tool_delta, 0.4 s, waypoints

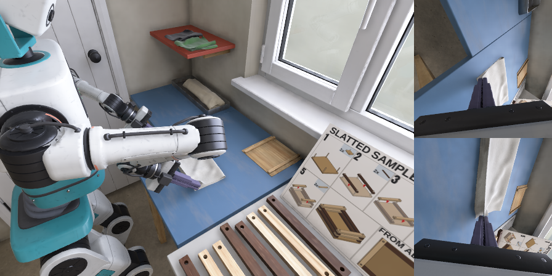R -45 662 544, 73 66 17, 59 -74 32, 2. L -194 663 789, 70 71 -7, 70 -67 25, 2. Base. Camera 1452, 0 63 77, 100 1 0

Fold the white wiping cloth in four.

R500499499500499499511 L498500498500501499515 B500500500
